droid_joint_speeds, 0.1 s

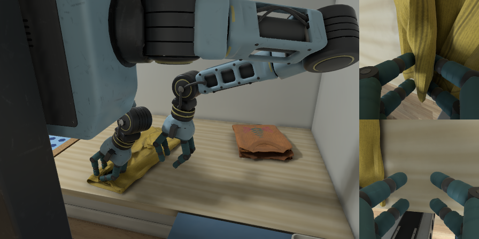R joints 84 67 -120 140 -118 56 -5, 283 -155 86, 2 24 -97, -11 -96 -24, 25, tips 18 -21 131, 19 21 131, -19 21 131, -19 -21 131. L joints 74 -7 -122 99 -101 96 19, 241 45 31, 6 55 -83, -8 -83 -56, 7, tips 18 13 130, 19 -11 130, -19 -12 130, -19 11 130. Torso joints 755. Base. Camera -328 -364 465, 89 27 -38, 28 -96 -2

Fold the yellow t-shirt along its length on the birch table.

[0.00, 0.00, 0.00, 0.00, 0.00, 0.00, 0.00, 0.77, 0.000, 0.000, 0.000, 0.000, 0.000, 0.000, 0.000, 0.000, 0.000, 0.000, 0.000, 0.000, 0.02, 0.02, 0.01, 0.05, 0.01, 0.01, 0.02, 0.74, 0.000, 0.000, 0.000, 0.000, 0.000, 0.000, 0.000, 0.000, 0.000, 0.000, 0.000, 0.000, 0.000, 0.000, 0.000, 0.00]
